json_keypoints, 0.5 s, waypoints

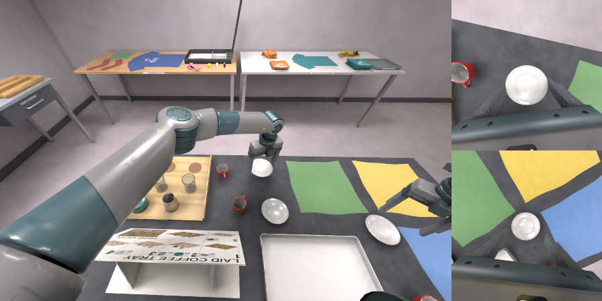R 335 -619 113, 0 0 -100, -70 -71 0, 100. L 623 -204 62, 0 0 -100, 26 -96 0, 107. Base. Camera 145 -19 682, 69 -3 -72, -5 -100 -1
{"right": {"points": [334.7, -619.1, 232.5, 377.4, -576.4, 112.6, 292.8, -662.0, 112.4]}, "left": {"points": [623.5, -203.5, 181.9, 640.1, -264.8, 61.9, 606.7, -142.2, 61.9]}, "base": [0.0, 0.0, 0.000]}

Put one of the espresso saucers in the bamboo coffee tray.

{"right": {"points": [334.0, -618.2, 233.4, 376.6, -575.5, 113.5, 292.1, -661.1, 113.3]}, "left": {"points": [639.4, -120.9, 231.9, 655.0, -178.9, 111.6, 623.0, -61.8, 112.3]}, "base": [-0.1, 0.3, 0.000]}
